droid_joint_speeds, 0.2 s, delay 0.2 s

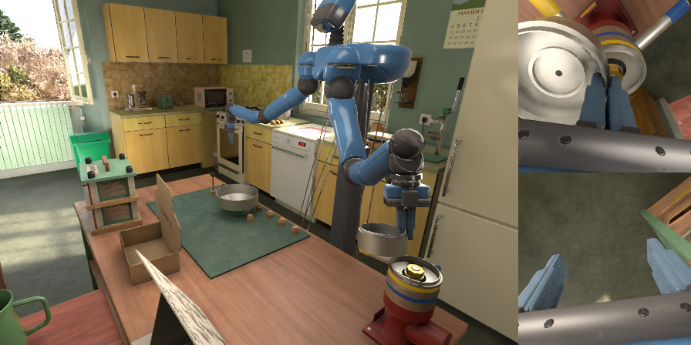R joints 51 50 50 0 -100 -51, 469 -698 954, 0 0 -100, 0 100 0, 94. L joints 86 41 88 -2 -114 -17, 117 805 1066, -2 25 -97, -94 33 10, 8. Torso joints 702. Base. Camera 576 1397 1453, -14 -93 -34, -99 14 2

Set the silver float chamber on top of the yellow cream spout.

[0.00, 0.00, 0.01, 0.00, 0.00, 0.00, 0.00, 0.16, 0.62, -1.29, 0.01, 0.27, -0.09, 1.00, 0.000, 0.000, 0.000, 0.00]
